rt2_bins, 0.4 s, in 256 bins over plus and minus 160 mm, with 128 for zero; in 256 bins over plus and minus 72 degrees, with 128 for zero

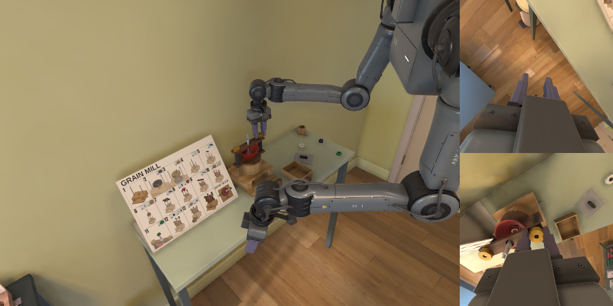R 498 -263 215, 0 0 -100, -78 -62 0, 29. L 435 270 167, 26 2 -97, 6 -100 0, 34. Base. Camera 300 790 908, 25 -77 -59, -96 -25 -9

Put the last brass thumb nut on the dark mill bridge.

0 128 129 128 128 128 71 205 128 128 128 128 128 128 162 128 128 128
